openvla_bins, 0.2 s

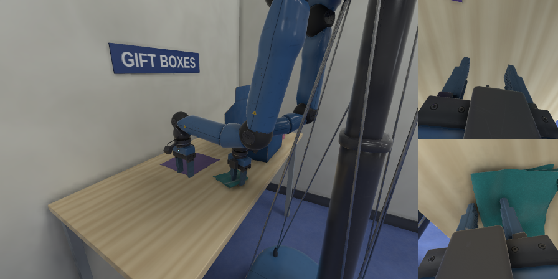R 130 184 882, 0 93 36, -66 -27 70, 40. L -103 140 839, 4 95 31, 72 18 -66, 60. Base. Camera 471, -4 -95 -31

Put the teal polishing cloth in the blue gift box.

128 130 128 128 128 128 108 128 128 128 128 128 128 163 128 128 128
